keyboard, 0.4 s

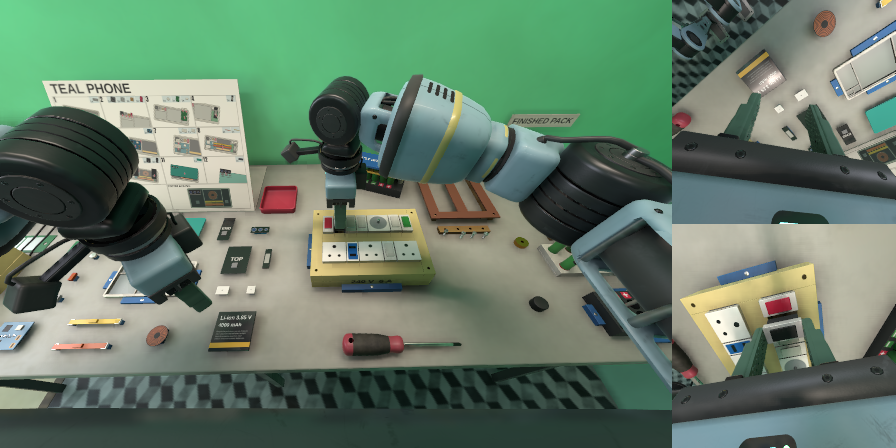R 8 361 331, 1 100 0, -2 0 100, 43. L -209 323 153, -1 100 0, -68 0 73, 55. Base. Head 0 50. Camera 448, 0 77 64, 100 0 0

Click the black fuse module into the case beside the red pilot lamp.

R> f10 s1 x10
